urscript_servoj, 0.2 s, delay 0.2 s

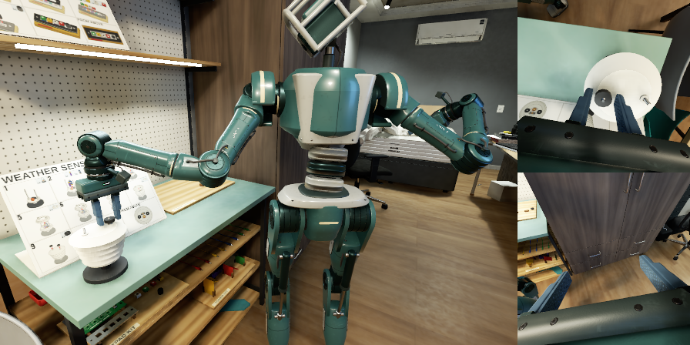R joints -42 41 79 114 113 -89 116, 265 -489 342, 70 48 -53, 66 -72 22, 110. L joints -50 21 104 79 -134 107 139, -192 648 154, 0 0 -100, -77 64 0, 35. Torso joints 489. Base. Camera -868 270 504, 95 -5 -31, -5 -100 1
servoj([-0.7318, 0.7155, 1.3711, 1.9824, 1.9773, -1.5479, 2.0233]) # right
rq_move(0) # right
servoj([-0.8767, 0.3653, 1.8196, 1.3874, -2.3374, 1.8705, 2.4256]) # left
rq_move(173) # left
set_torso([0.489])
set_base([0.000, 0.000, 0.0000])

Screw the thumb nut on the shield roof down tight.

servoj([-0.7320, 0.7156, 1.3719, 1.9830, 1.9777, -1.5482, 2.0237]) # right
servoj([-0.8761, 0.3655, 1.8207, 1.3873, -2.3384, 1.8706, 2.4271]) # left
rq_move(254) # left
